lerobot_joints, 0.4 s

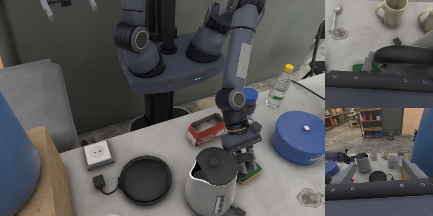R joints 61 -38 -22 113 59 87 82, 220 -402 495, 96 12 -25, 13 -99 1, 110. L joints -31 62 -8 76 110 -31 78, 666 -23 123, 66 6 -75, 0 -100 -7, 23. Torso joints 528. Camera 951 -431 839, -63 26 -73, 37 93 1
{"right_j1.pos": 60.6, "right_j2.pos": -38.1, "right_j3.pos": -22.4, "right_j4.pos": 113.2, "right_j5.pos": 59.3, "right_j6.pos": 87.3, "right_j7.pos": 82.2, "right_grip.pos": 100, "left_j1.pos": -31.0, "left_j2.pos": 62.0, "left_j3.pos": -7.9, "left_j4.pos": 75.6, "left_j5.pos": 110.1, "left_j6.pos": -31.5, "left_j7.pos": 78.5, "left_grip.pos": 21, "t1.pos": 528.0}

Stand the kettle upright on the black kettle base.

{"right_j1.pos": 60.5, "right_j2.pos": -38.2, "right_j3.pos": -22.7, "right_j4.pos": 113.3, "right_j5.pos": 59.2, "right_j6.pos": 87.4, "right_j7.pos": 82.1, "right_grip.pos": 100, "left_j1.pos": -32.7, "left_j2.pos": 58.2, "left_j3.pos": -2.8, "left_j4.pos": 77.0, "left_j5.pos": 113.3, "left_j6.pos": -28.5, "left_j7.pos": 71.9, "left_grip.pos": 0, "t1.pos": 528.6}
